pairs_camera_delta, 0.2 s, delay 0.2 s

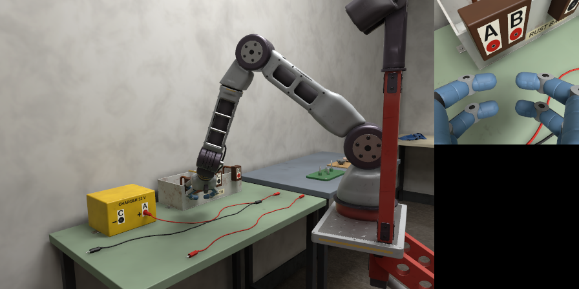R -68 200 1353, -17 59 79, 97 -4 24, 20, tips 18 -18 131, 18 18 131, -18 18 130, -18 -18 131. Base. Camera 481, -3 -99 -15

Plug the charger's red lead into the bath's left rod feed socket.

position x=+99 y=-7 z=+69 rotation rx=+0.2 ry=+17.1 rz=+2.3 grip=-1 thumb thumb_x=+0 thumb_y=+0 thumb_z=+0 index index_x=+0 index_y=+0 index_z=+0 middle middle_x=+0 middle_y=+0 middle_z=+0 ring ring_x=+0 ring_y=-1 ring_z=+0 | base forward=+0 left=+0 turn_left=+0.0
